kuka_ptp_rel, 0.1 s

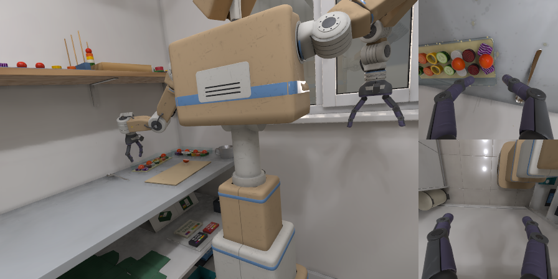R joints -31 129 13 138 -50 5 66, 248 -381 228, 0 0 -100, 0 100 0, 126, tips 0 -74 146, 0 74 147. L joints 7 38 116 65 -73 -103 -30, 39 741 93, 13 13 -98, -98 -16 -15, 52, tips 0 35 146, 0 -34 146. Torso joints 657. Base. Camera -718 -367 381, 79 59 -18, 57 -81 -12

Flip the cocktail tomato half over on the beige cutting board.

R: PTP_REL {A1 0.09, A2 -0.02, A3 -0.01, A4 0.02, A5 -0.04, A6 0.05, A7 0.00}
L: PTP_REL {A1 5.66, A2 -4.97, A3 -0.41, A4 8.34, A5 -0.20, A6 -1.61, A7 -7.13}
L: GRIP(51.8)
